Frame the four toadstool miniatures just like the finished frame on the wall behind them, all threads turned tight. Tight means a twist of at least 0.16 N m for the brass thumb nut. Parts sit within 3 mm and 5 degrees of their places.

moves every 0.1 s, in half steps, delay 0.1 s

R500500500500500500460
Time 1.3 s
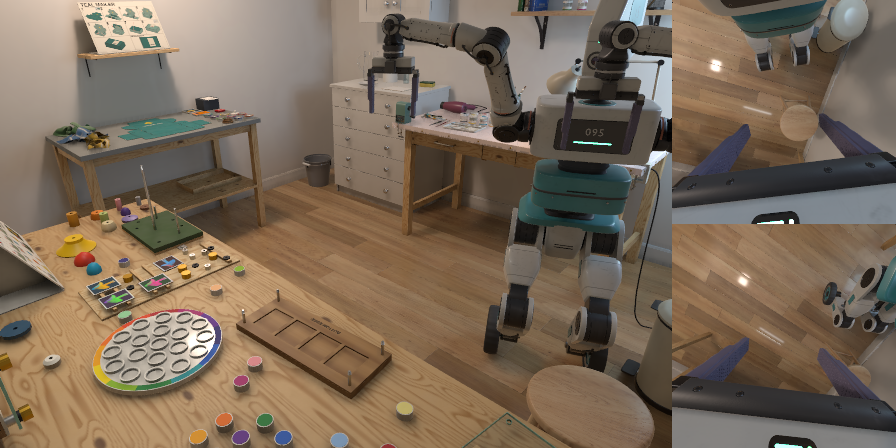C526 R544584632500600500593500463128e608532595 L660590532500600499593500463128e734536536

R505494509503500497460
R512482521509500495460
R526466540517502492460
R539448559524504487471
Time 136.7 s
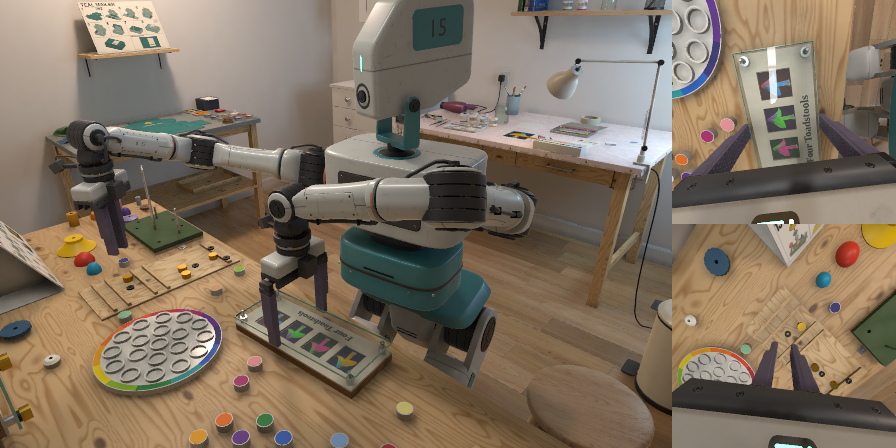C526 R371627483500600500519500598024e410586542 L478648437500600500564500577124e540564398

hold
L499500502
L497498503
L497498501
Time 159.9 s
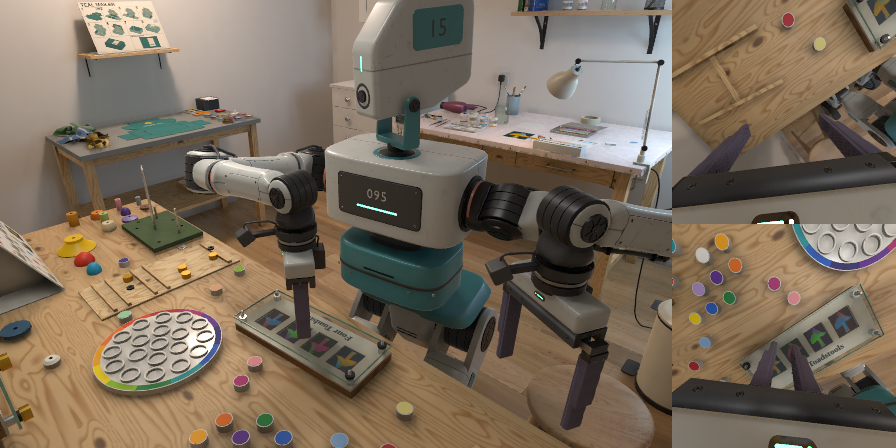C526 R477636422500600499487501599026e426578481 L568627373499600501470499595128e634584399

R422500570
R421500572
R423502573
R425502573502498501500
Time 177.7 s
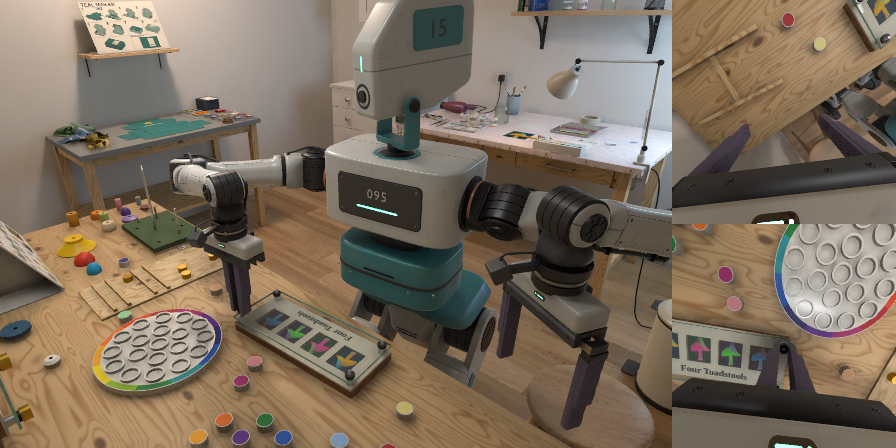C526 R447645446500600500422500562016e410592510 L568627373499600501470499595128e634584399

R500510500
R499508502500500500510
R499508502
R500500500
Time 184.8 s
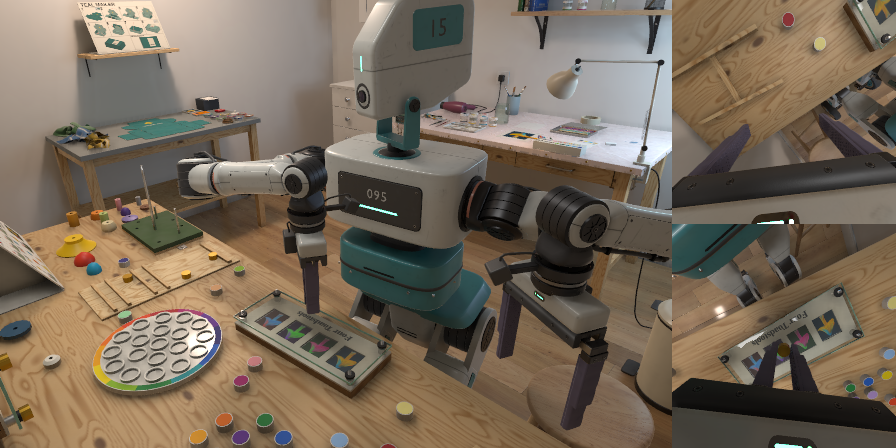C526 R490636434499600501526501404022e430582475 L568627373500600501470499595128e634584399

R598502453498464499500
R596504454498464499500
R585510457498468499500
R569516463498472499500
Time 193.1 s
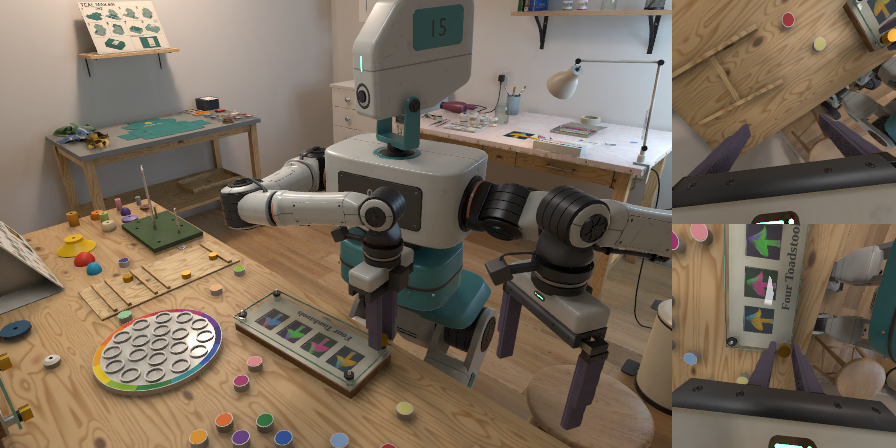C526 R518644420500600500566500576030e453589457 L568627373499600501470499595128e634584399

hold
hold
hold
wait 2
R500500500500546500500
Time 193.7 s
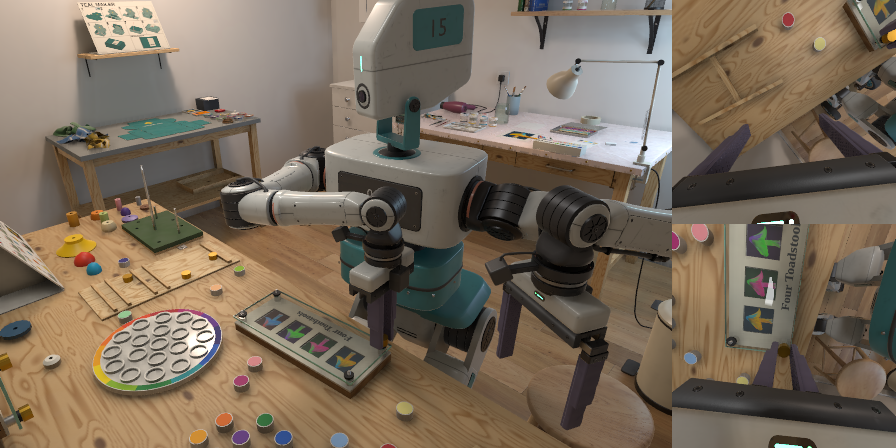C526 R518644420500600500569500572022e453589457 L568627373499600501470499595128e634584399

R500500500500592500500
R500500500500606500500
R500500500500606500500
R500500500500608500500
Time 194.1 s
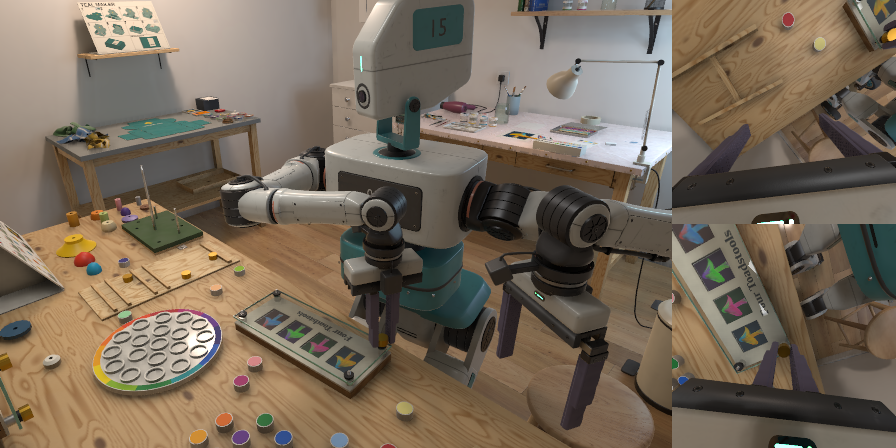C526 R518644420500600500599500510022e453587457 L568627373499600501470499595128e634584399

R500500500500608500500
R498500499500608500500
R498500499500606500500
R498500499500606500500
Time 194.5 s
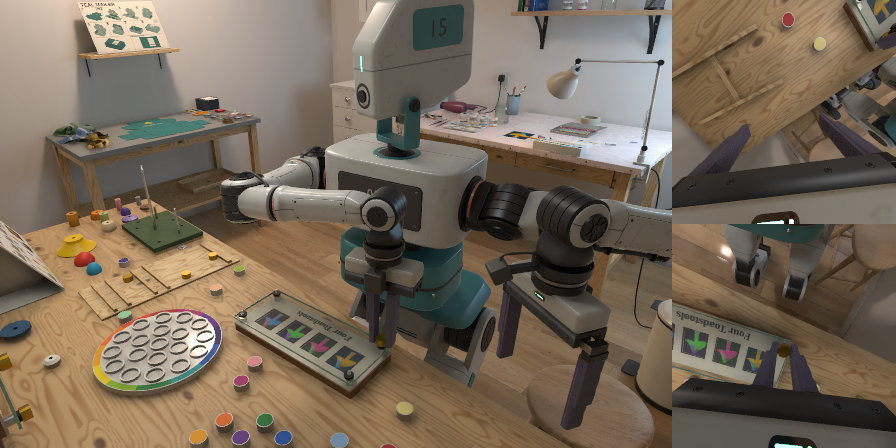C526 R518644420500600500568500427022e453586458 L568627373499600501470499595128e634584399

R498500499500608500500
R498500499500608500500
R498500499500608500500
R497500501500608500500
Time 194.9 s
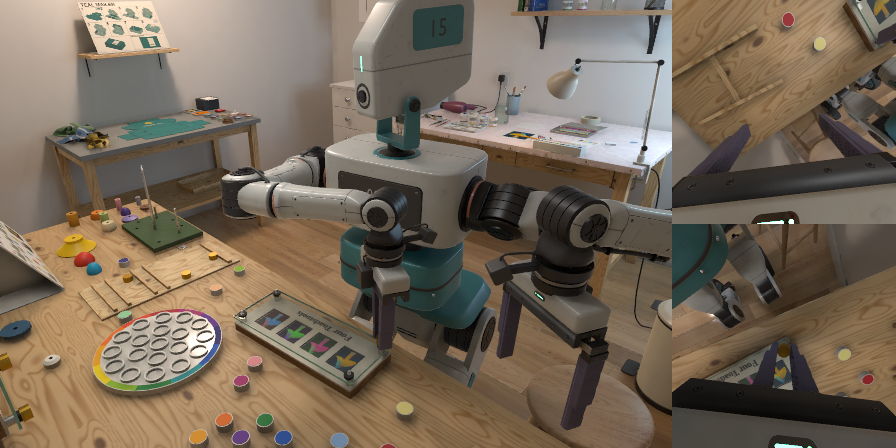C526 R518644420500600500502500400022e453583458 L568627373499600501470499595128e634584399

R497500501500608500500
R497500501500606500500e500498500
R497500501500606500500
R497500501502608501500
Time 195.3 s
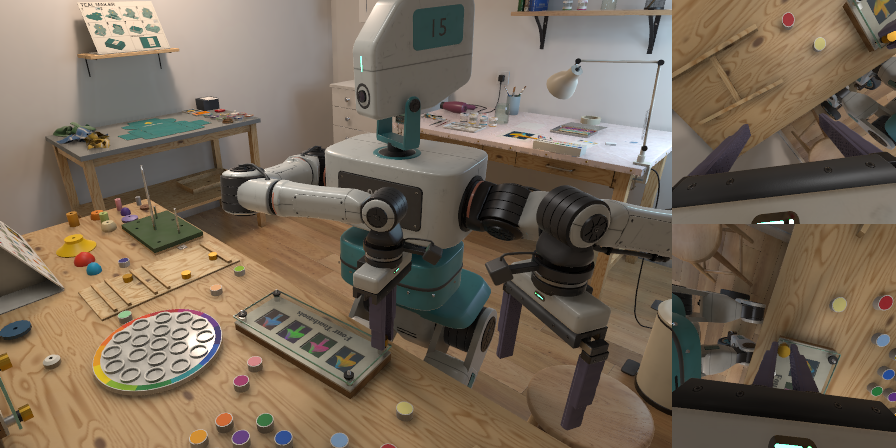C526 R518644420500600500422500438022e453582458 L568627373499600501470499595128e634584399

R499500502502608501500
R499500502500606500500
R499500502500606500500
R499500502502608501500
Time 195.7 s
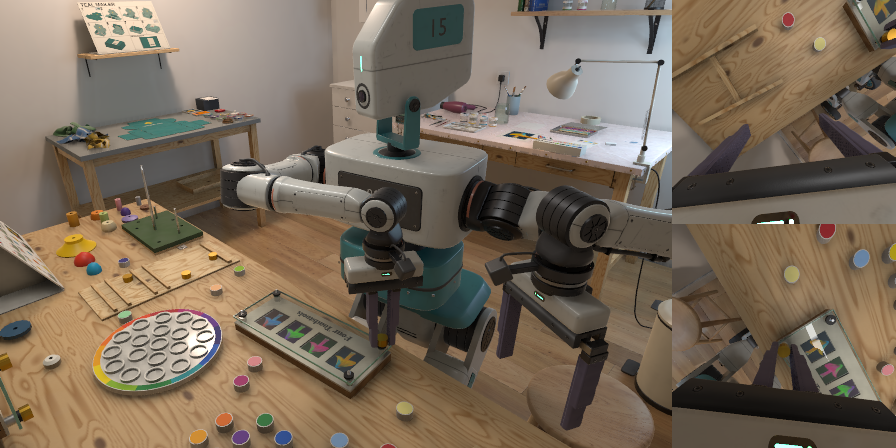C526 R518645420500600500400500505022e453579459 L568627373499600501470499595128e634584399

R499500502502608501500
R499500502500606500500
R499500502500606500500
R501500503502608501500
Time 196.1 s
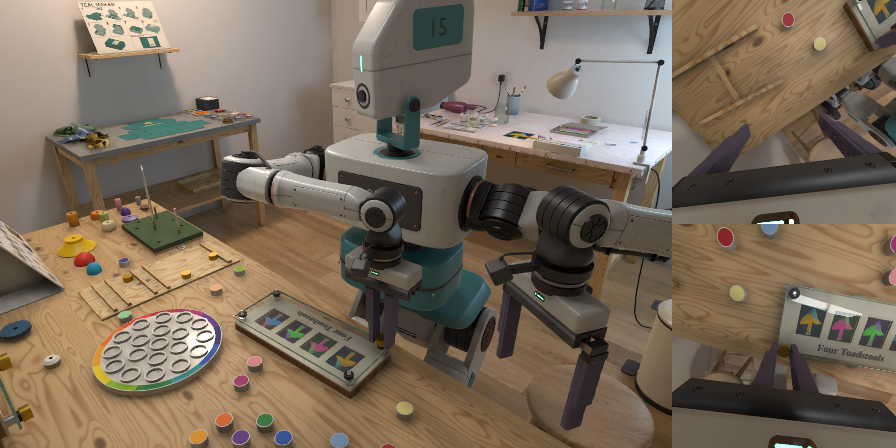C526 R518645420500600500444500583022e454575460 L568627373499600501470499595128e634584399

R502500501502608501500
R502500501502606501500
R502500501502598501510
R502500501500562500508
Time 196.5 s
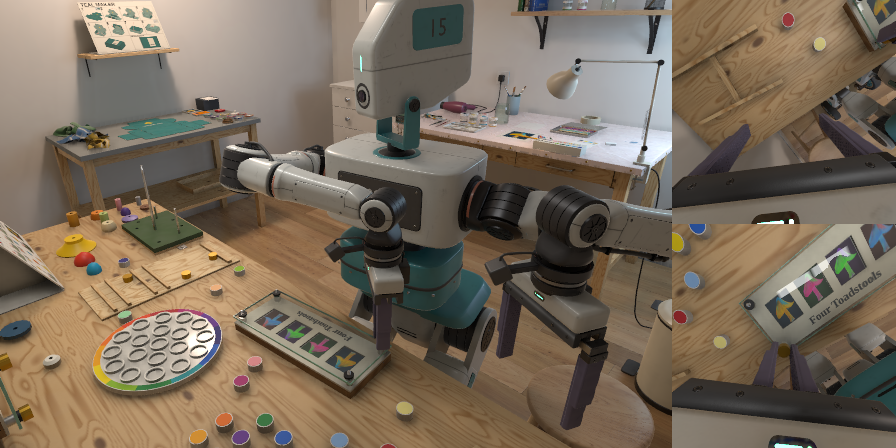C526 R518645420500600500510500600022e455571461 L567627373499600501470499595128e634584399

R500500500500522500500
hold
R500500500502492501500
R500500500500454500500
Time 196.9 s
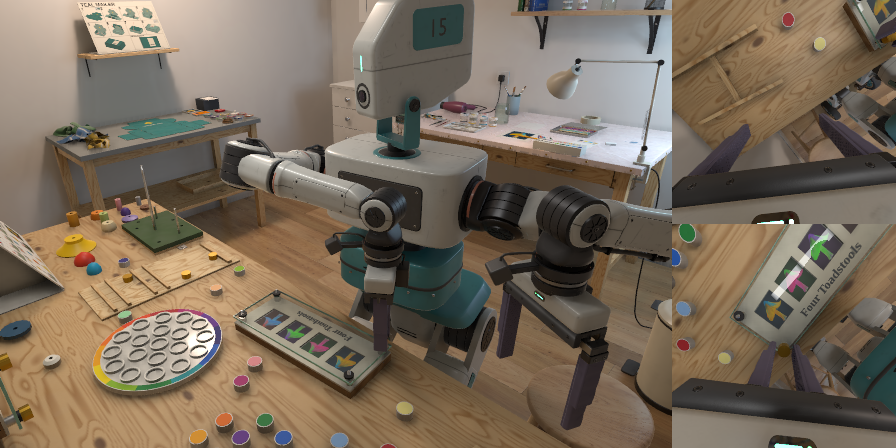C526 R518645420500600500517500598030e455570461 L568627373499600501470499595128e634584399

R500500500500414500500
R498500499500396500500
R500500500500392500500
R500500500500392500500
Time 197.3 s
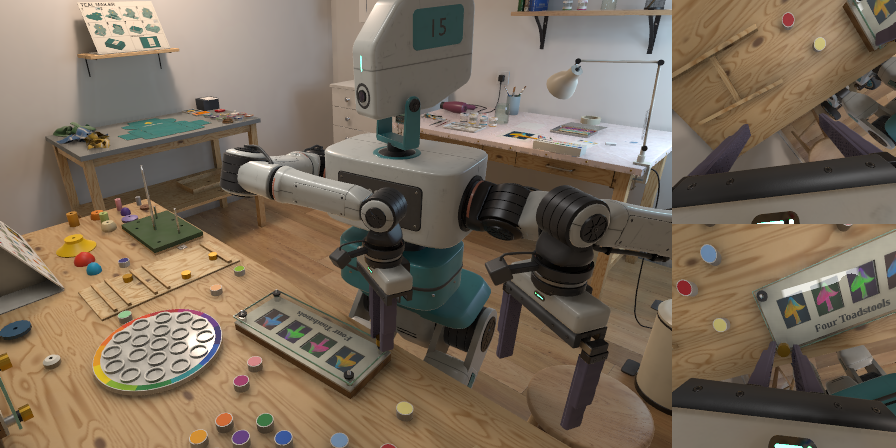C526 R518645420500600500447500585030e454574460 L568627373499600501470499595128e634584399

R500500500500394500500
R500500500498394499500
R500500500499392497500
R500500500500392500500
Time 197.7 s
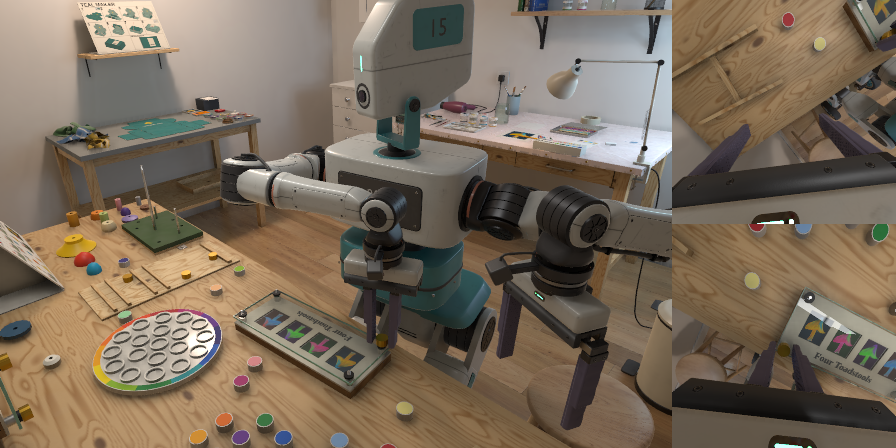C526 R518645420501600500402501519030e453578459 L568627373499600501470499595128e634584399

R500500500500394500500
R501500498500394500500
R498502499500392500500
R500502500500392500500
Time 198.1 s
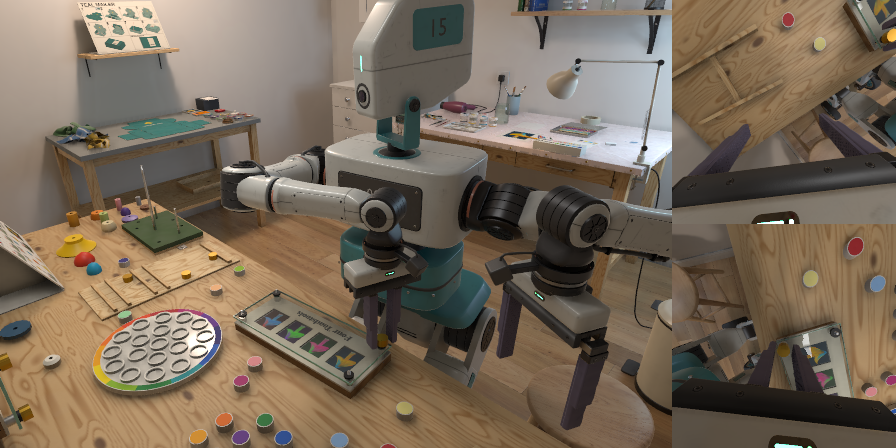C526 R518645420500600500420500441030e453581458 L568627373499600501470499595128e634584399

R502500501500394500500
R500500500500394500500
R500500500501392498500
R500500500501392498500
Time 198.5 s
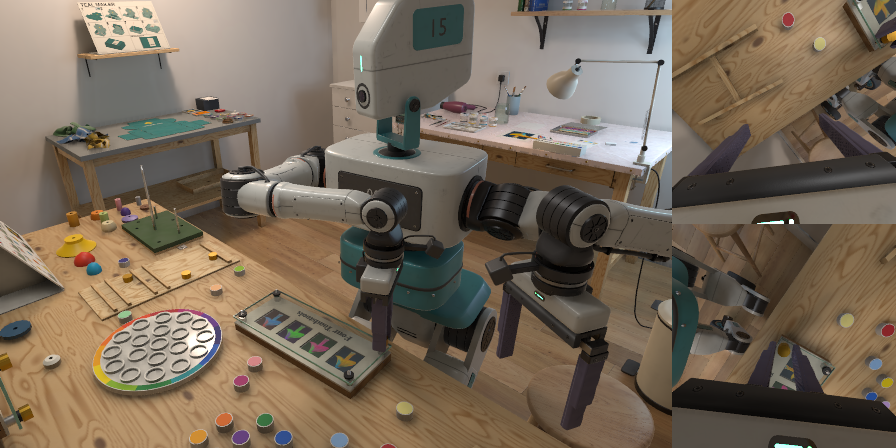C526 R518645420500600501489501401030e453584458 L568627373499600501470499595128e634584399

R500500500500394500500
R500500500500394500500
R500500500500392500500
R500500500498392499500
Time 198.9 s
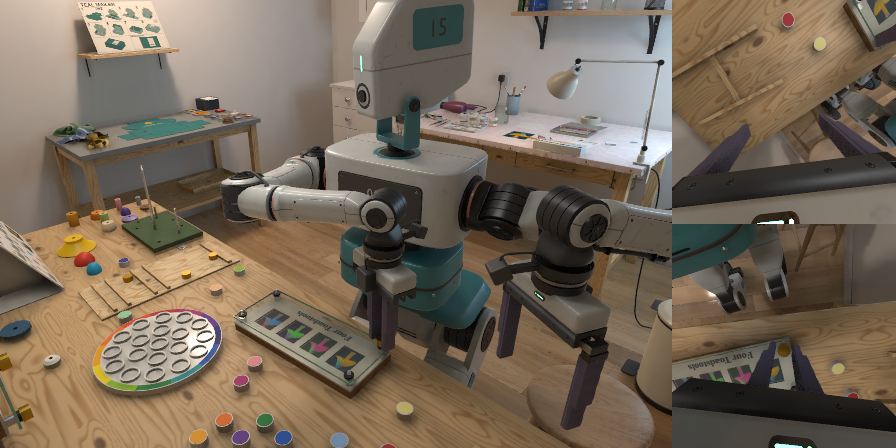C526 R518645420500600501565500424030e453586457 L568627373499600501470499595128e634584399

R500500500500394500500
R500500500500394500500
R500500500500392500500
R500500500500392500500
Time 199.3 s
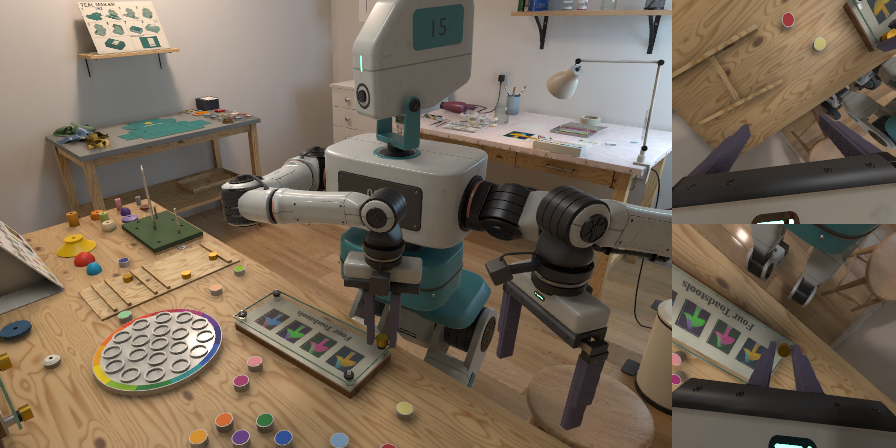C526 R518645420500600500600500507030e453588457 L568627373499600501470499595128e634584399

R500500500500394500500
R500500500500394500500
R500500500500400500500
R500500500500438500500
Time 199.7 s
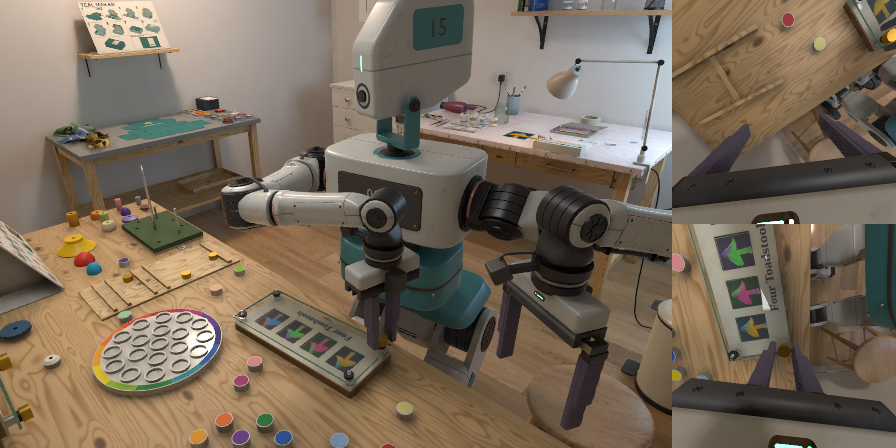C526 R518645420500600500572500569030e454589457 L568627373499600501470499595128e634584399

hold
R500500500500498500500
R500500500500500500482
hold
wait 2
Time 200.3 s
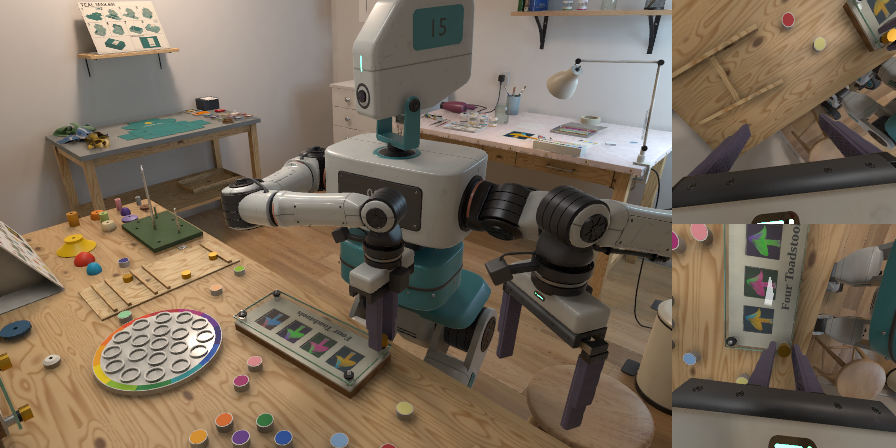C526 R518645420500600501566499575030e454589457 L568627373499600501470499595128e634584399

hold
hold
hold
hold
R500500500500546500500
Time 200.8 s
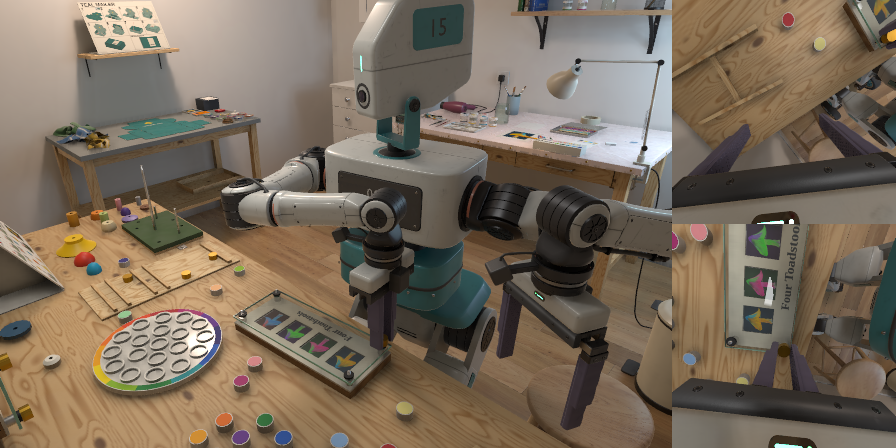C526 R518645420500600501566499575022e454589457 L568627373499600501470499595128e634584399

R500500500500592500500
R500500500500606500500
R500500500500606500500
R500500500500606500500
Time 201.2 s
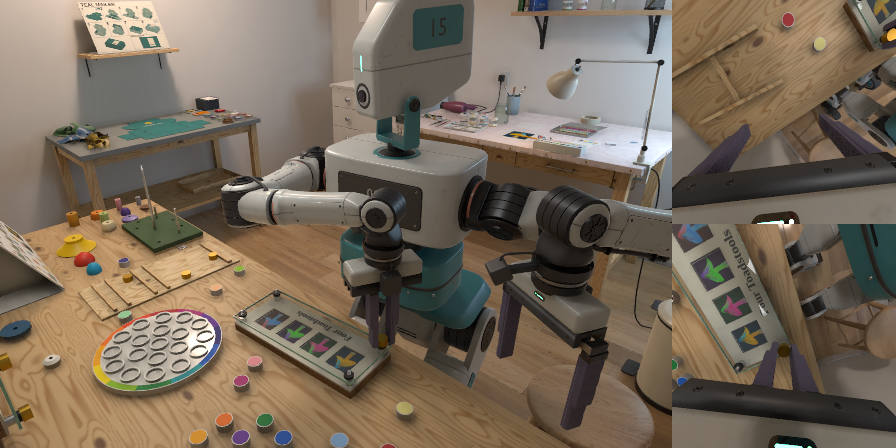C526 R518645420501600500600499500022e453588457 L568627373499600501470499595128e634584399

R500500500500608500500
R500500500500608500500
R500500500502606501500
R500500500502606501500e503498499
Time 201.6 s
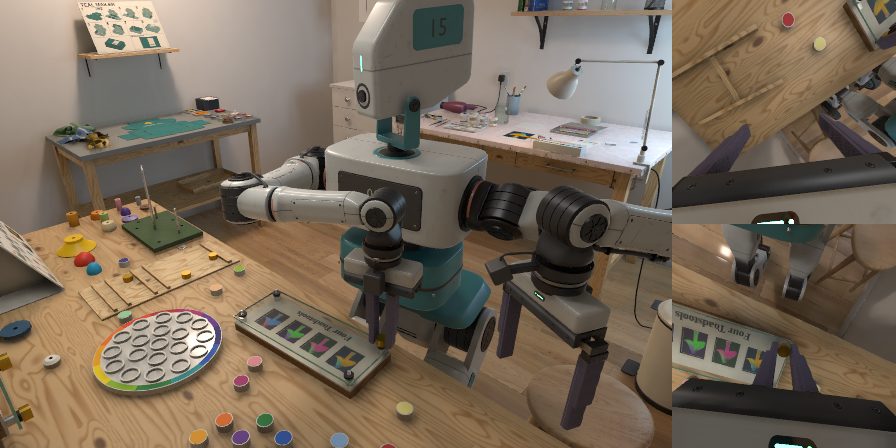C526 R518645420501600500575500434022e453586458 L568627373499600501470499595128e634584399

R500500500502608501500
R500500500502608501500
R500500500502608501500
R500500500502608501500
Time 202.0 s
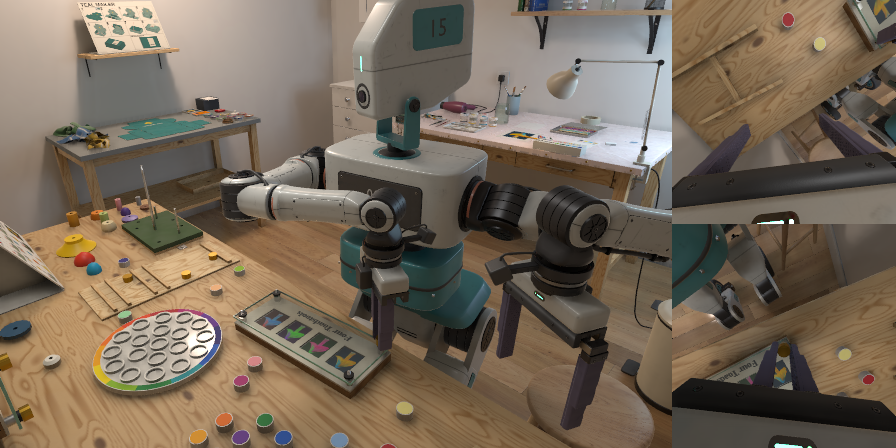C526 R518645420501600500502500400022e453585458 L568627373499600501470499595128e634584399

R500500500502606501500
R500500500502606501500
R500500500500608500500
R499500502500608500500
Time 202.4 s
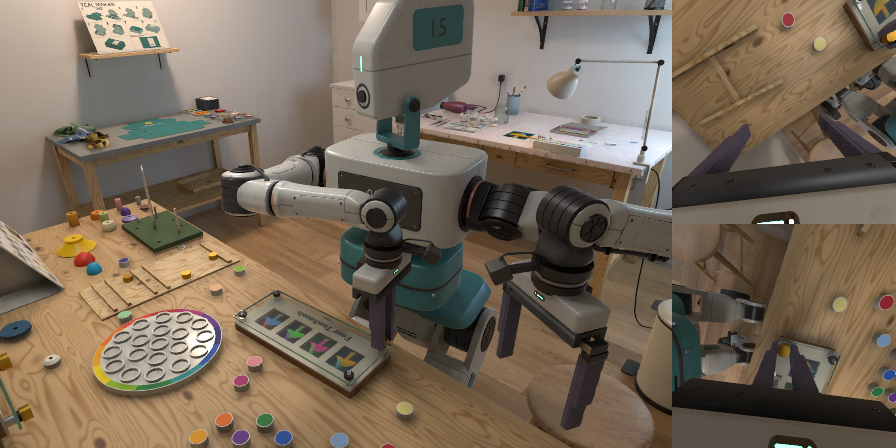C526 R518645420500600500421500438022e453582458 L568627373499600501470499595128e634584399

R499500502500606500500
R499500502502606501500
R499500502502608501500
R500500500500608500500
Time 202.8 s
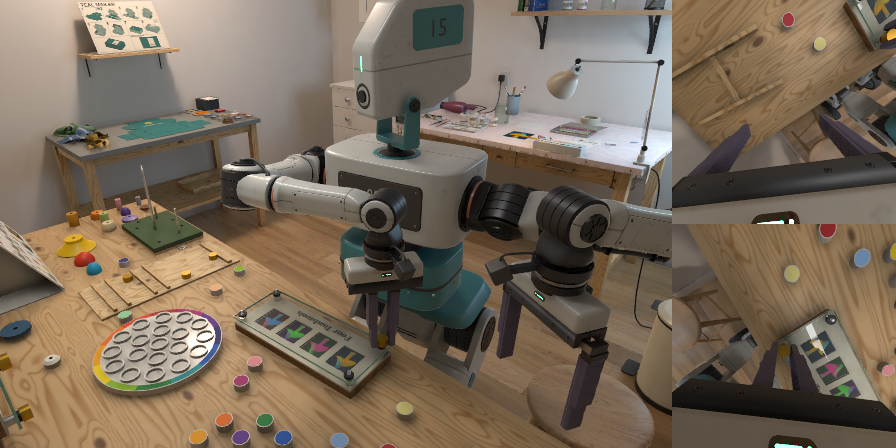C526 R518645420500600500401500515022e453579459 L568627373499600501470499595128e634584399

R500500500500606500500
R500500500500606500500
R500500500500608500500
R500500500500608500500
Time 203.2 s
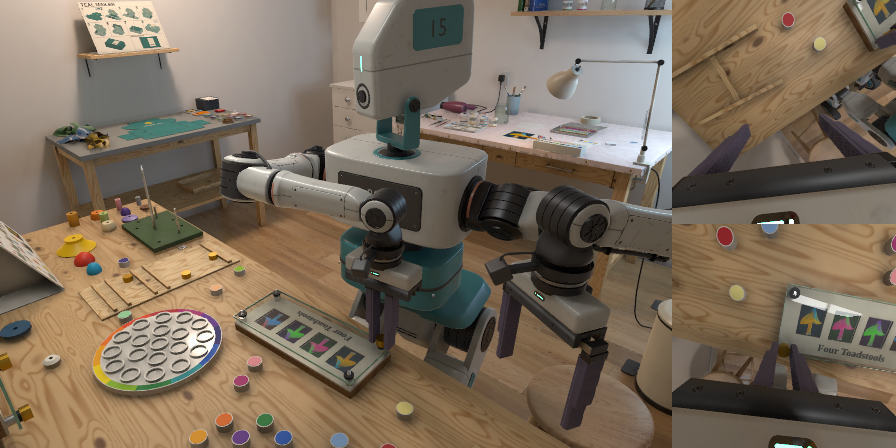C526 R518645420500600500436500577022e454575460 L568627373499600501470499595128e634584399

R500500500500606500500
R500500500502606501500
R500500500502600501510
R500500500500562500508
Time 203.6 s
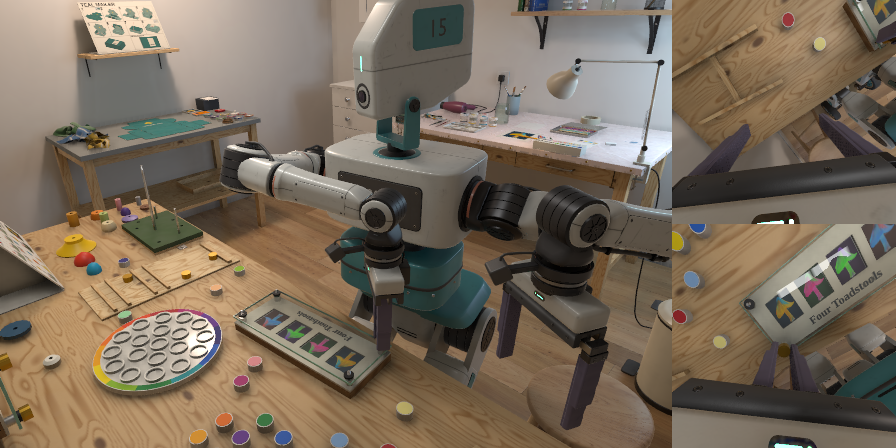C526 R518645420500600500510500599022e455571461 L568627373499600501470499595128e634584399

R500500500500522500500
hold
hold
hold
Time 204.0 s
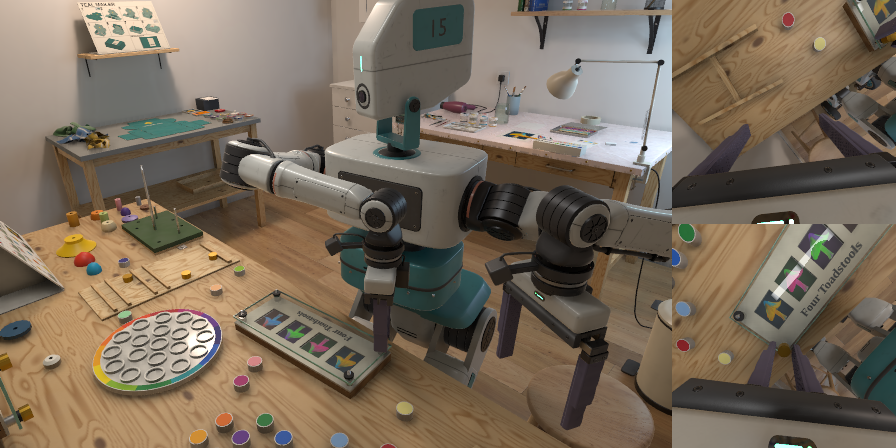C526 R518645420500600500520500598030e455570461 L568627373499600501470499595128e634584399

R500500500500492500500
R500500500500454500500
R500500500500412500500
R500500500500396500500
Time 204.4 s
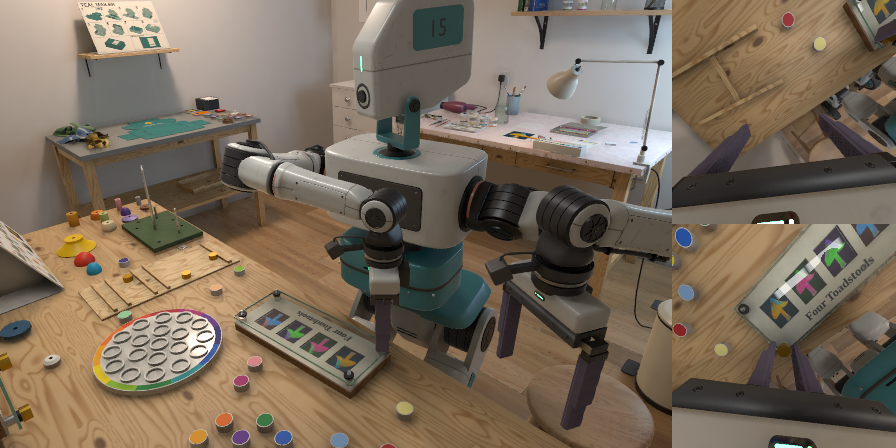C526 R518645420500600500485500599030e455572460 L568627373499600501470499595128e634584399

R500500500500394500500
R500500500500394500500
R500500500500392500500
R500502500500392500500
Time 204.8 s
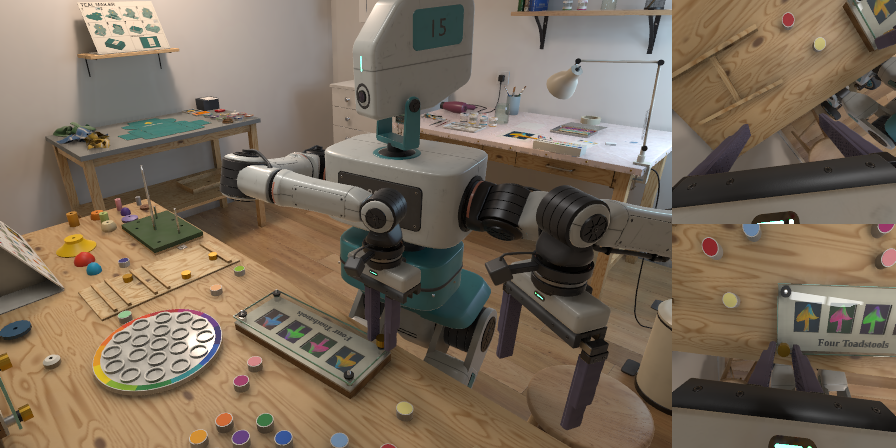C526 R518645420500600500417500556030e454576459 L568627373499600501470499595128e634584399

R500502500500394500500
R500500500498394499500
R500500500500392500500
R500500500500392500500
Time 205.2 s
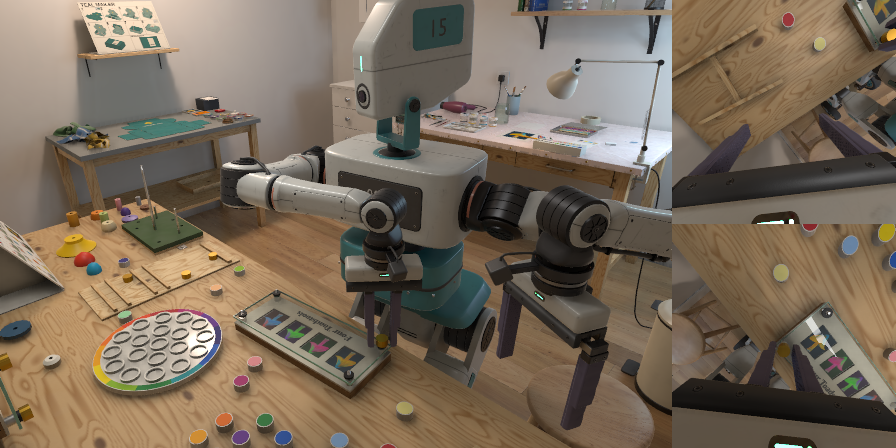C526 R518645420500600500402500478030e453580459 L568627373499600501470499595128e634584399

R500500500500394500500
R500500500500394500500
R502500501500392500500
R500500500500392500500
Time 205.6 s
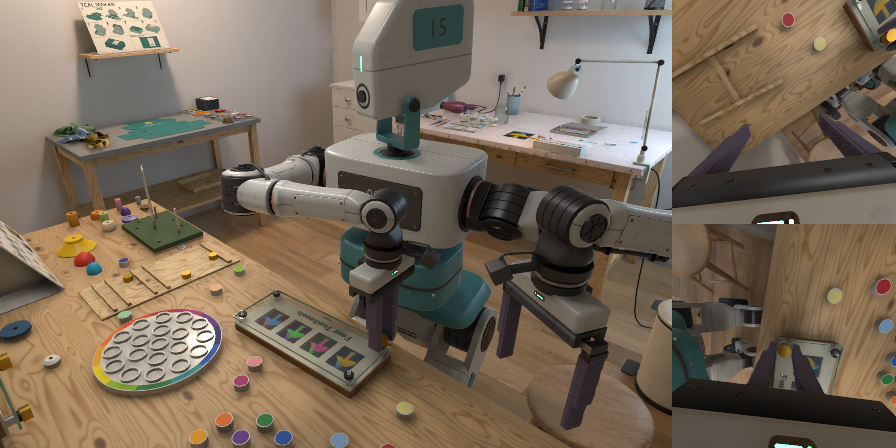C526 R518645420500600500450500413030e453583458 L568627373499600501470499595128e634584399

R500500500500394500500
R500500500501394498500
R500500500500392500500
R498500499500394500500
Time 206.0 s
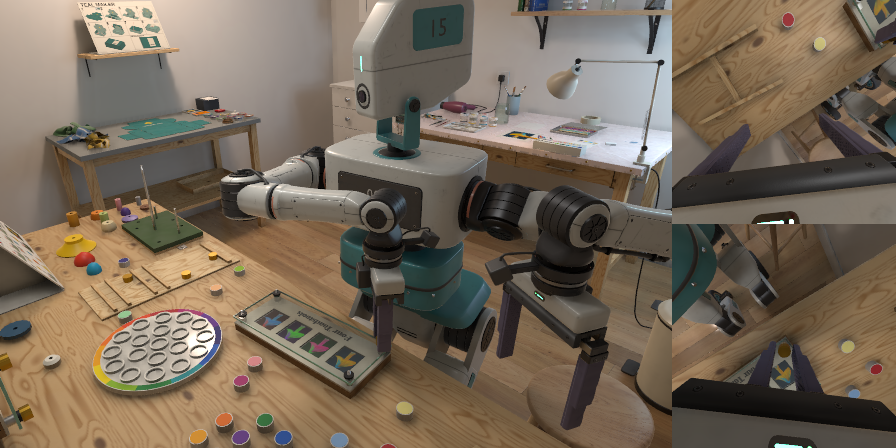C526 R518645420500600500529500404030e453585458 L568627373499600501470499595128e634584399

R500500500500394500500
R500500500500392500500
R502500501500392500500
R500500500500394500500
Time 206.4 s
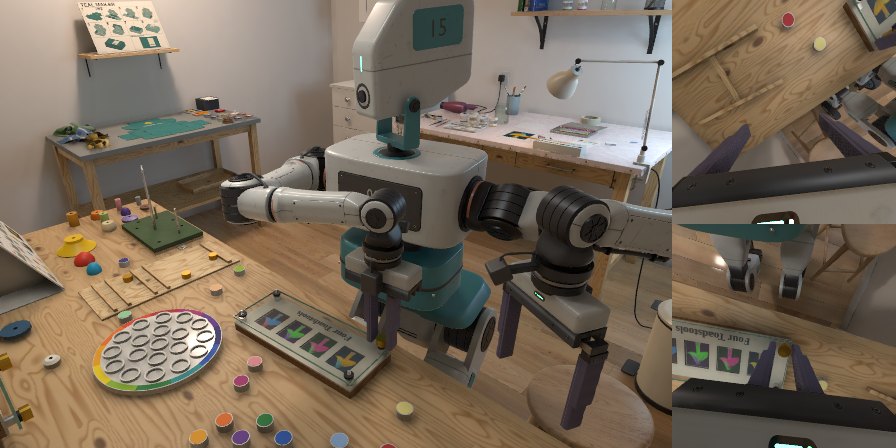C526 R518645420500600500590500457030e453587457 L568627373499600501470499595128e634584399

R500500500500394500500
R500500500500392500500
R500500500500392500500
R500500500500394500500
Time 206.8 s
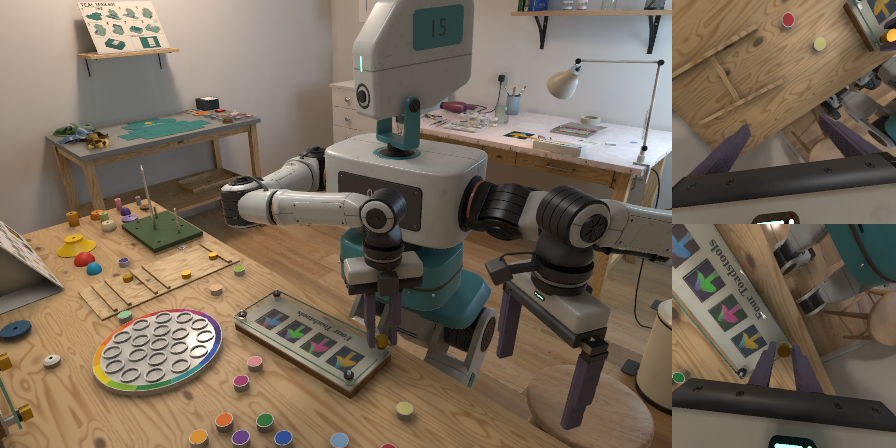C526 R518645420500600500589499546030e453589457 L568627373499600501470499595128e634584399

R500500500500400500500
R500500500500438500500
hold
hold
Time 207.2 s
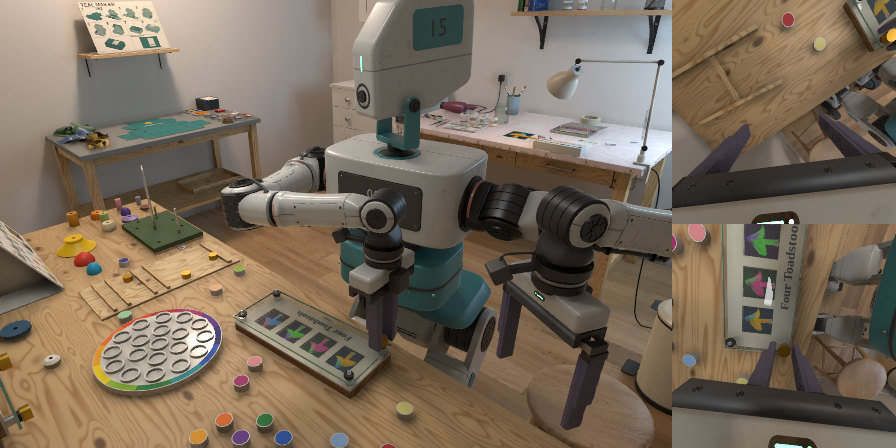C526 R518645420500600501566499575030e454589457 L568627373499600501470499595128e634584399

R500500500500500500482
hold
hold
hold
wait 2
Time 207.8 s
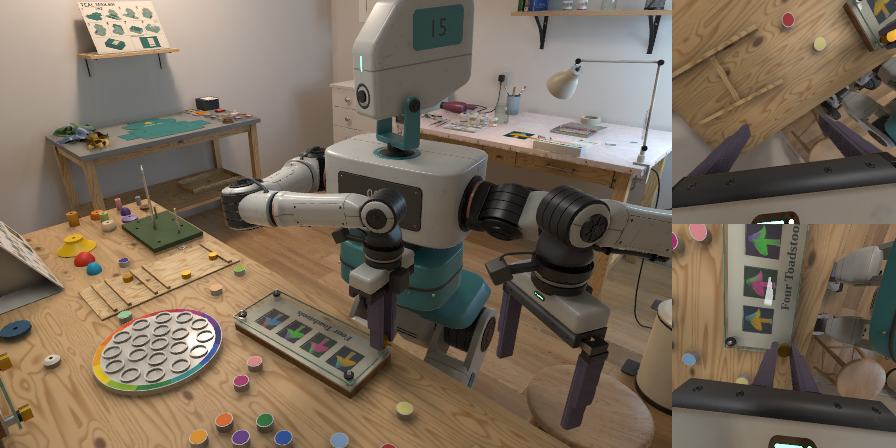C526 R518645420500600501566499575021e454589457 L568627373499600501470499595128e634584399

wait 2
R500500500500546500500
R500500500499592502500
R500500500499606502500
R500500500500606500500
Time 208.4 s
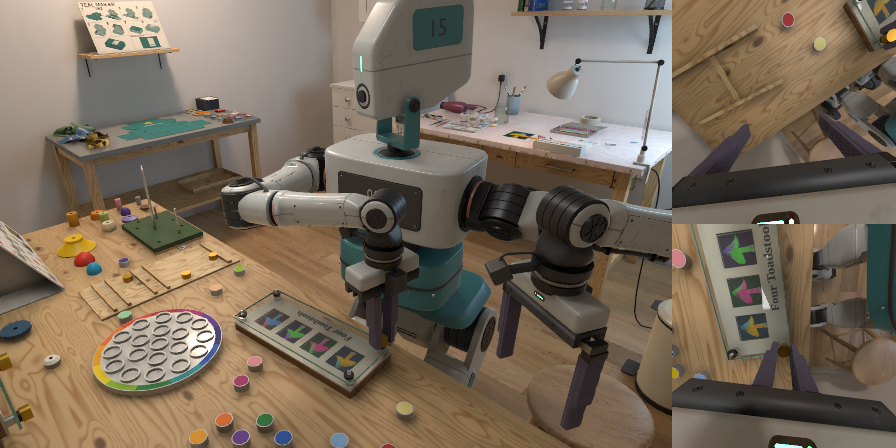C526 R518645420500600500592500539021e453588457 L568627373499600501470499595128e634584399

R500500500500606500500e500500500
R500500500500606500500
R500500500500608500500
R500500500500608500500
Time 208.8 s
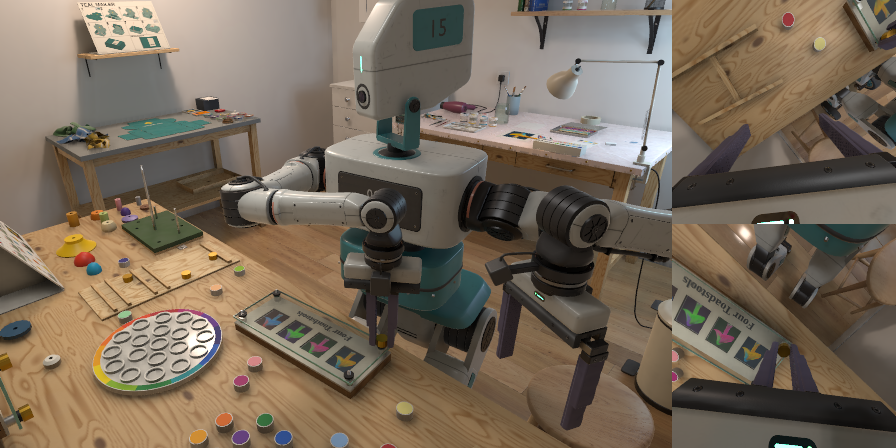C526 R518645420500600500587500450021e453587457 L568627373499600501470499595128e634584399

R500500500500608500500
R500500500500608500500
R500500500500606500500
R500500500500606500500
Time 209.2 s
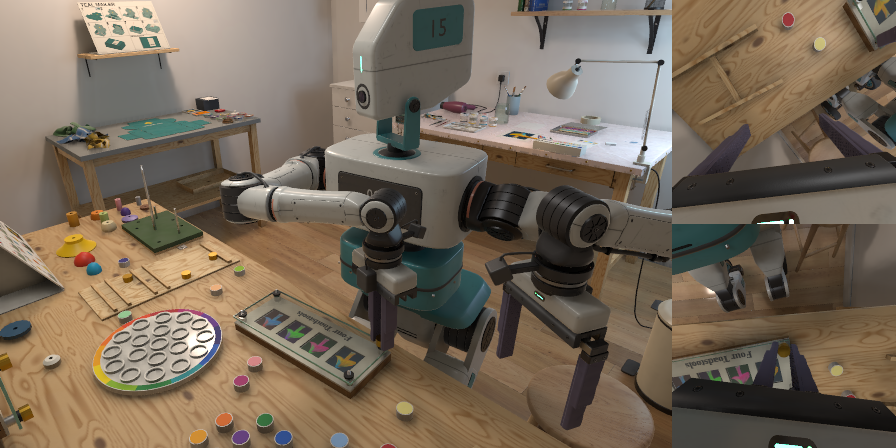C526 R518645420500600500532500405021e453585458 L568627373499600501470499595128e634584399

R500500500500608500500
R500500500502608501500
R500500500502606501500
R500502500500606500500
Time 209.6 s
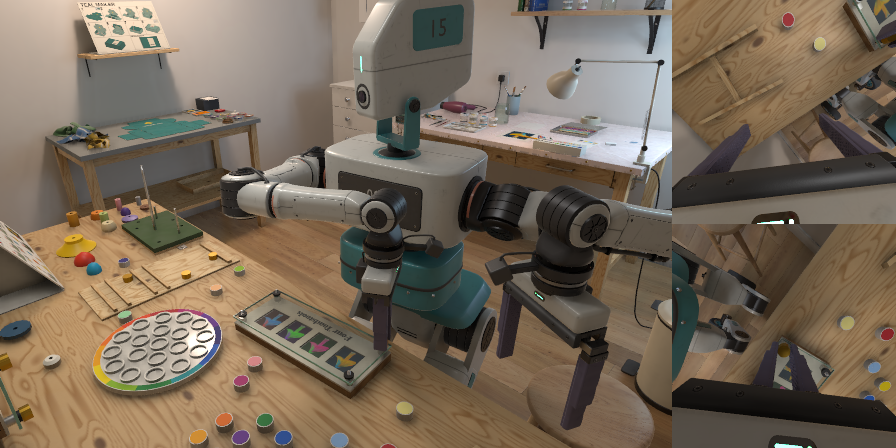C526 R518645420500600500453500412021e453583458 L568627373499600501470499595128e634584399

R500502500500608500500
R500502500500608500500
R500502500500606500500
R500502500500606500500
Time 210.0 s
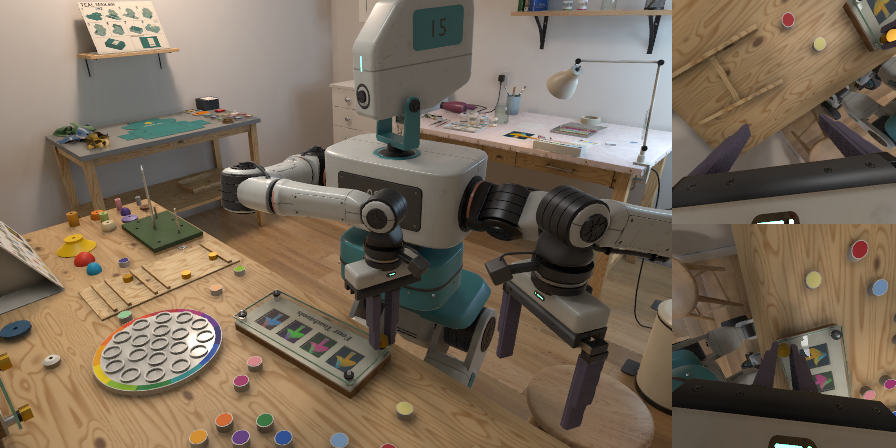C526 R518645420500600500403500474021e454580459 L568627373499600501470499595128e634584399

R500502500500608500500
R500502500500608500500
R500502500500608500500e502492501
R500502500500606500500
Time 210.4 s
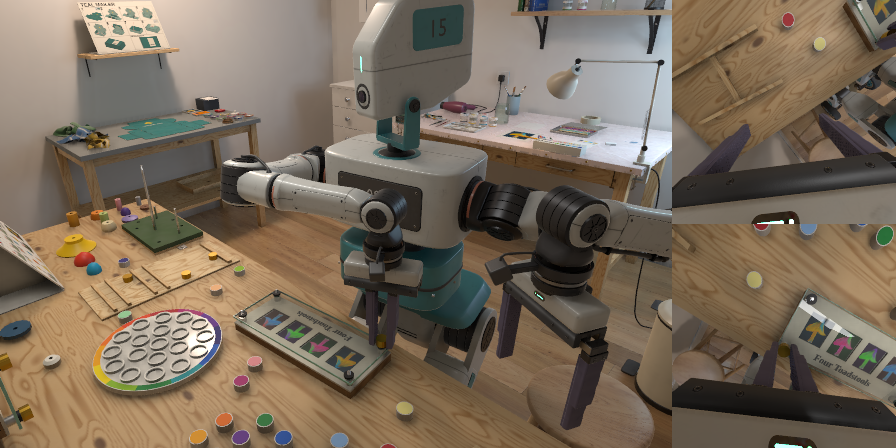C526 R518645420500600500416500554021e454577459 L568627373499600501470499595128e634584399

R500502500500606500500
R500502500500608500500
R500502500500608500500
R500502500500600500510
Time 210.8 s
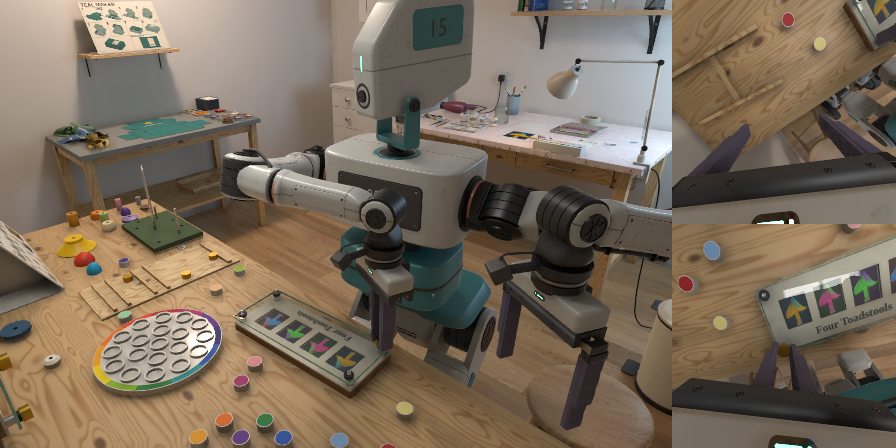C526 R518645420500600500482500598021e454573460 L568627373499600501470499595128e634584399

R500502500500560500508
R500502500500520500500
hold
hold
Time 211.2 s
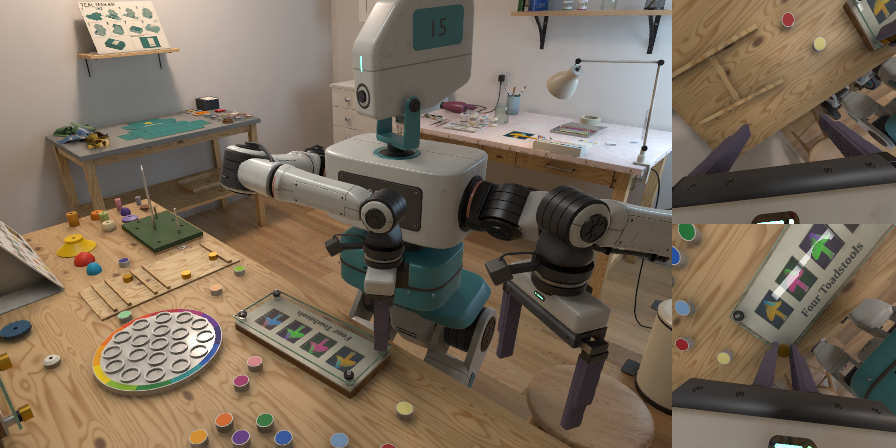C526 R518645420500600500520500598029e455572460 L568627373499600501470499595128e634584399

hold
R502498501500492500500
R500498500500454500500
R500500500500414500500
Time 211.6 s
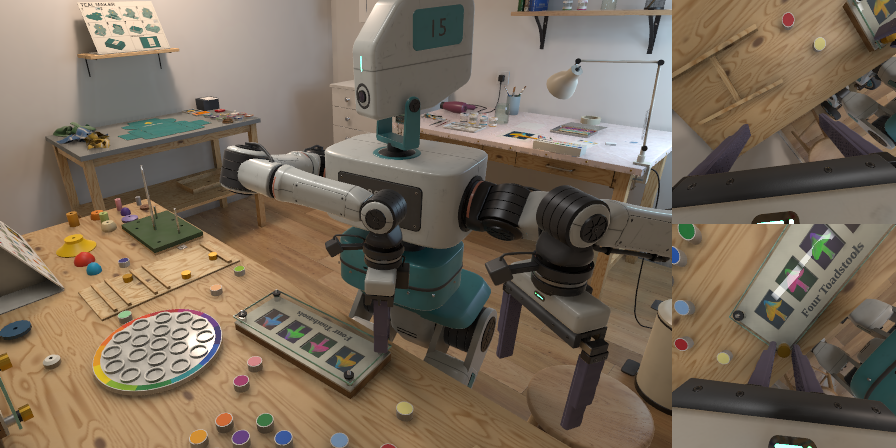C526 R518645420500600500504500600029e454573460 L568627373499600501470499595128e634584399

R501500498500396500500
R500500500500394500500
R500500500500394500500
R498500499500392500500
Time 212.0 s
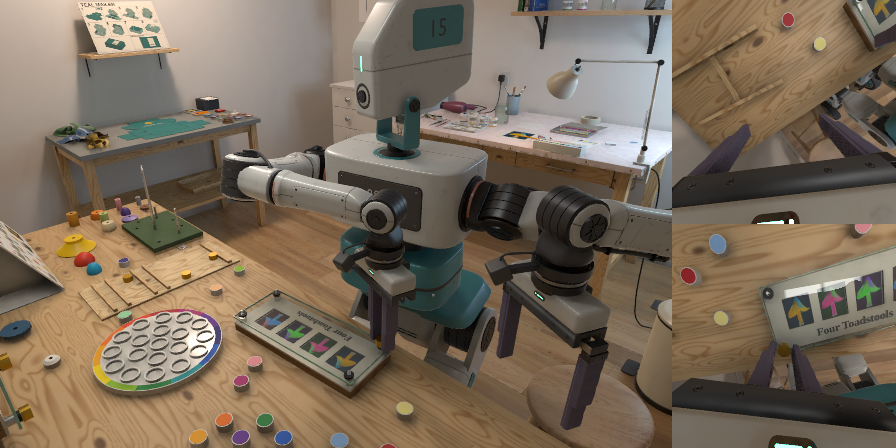C526 R518645420500600500439500579029e454577459 L568627373499600501470499595128e634584399

R500500500500392500500
R500500500498394499500
R500502500500394500500
R500500500500392500500
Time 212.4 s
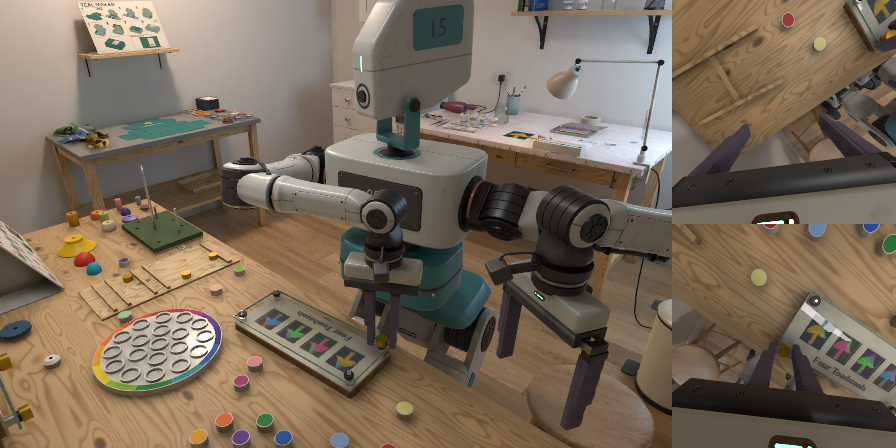C526 R518645420500600500400500509029e453580458 L568627373499600501470499595128e634584399

R500500500500392500500
R500500500500394500500
R501500498500394500500
R500500500500392500500
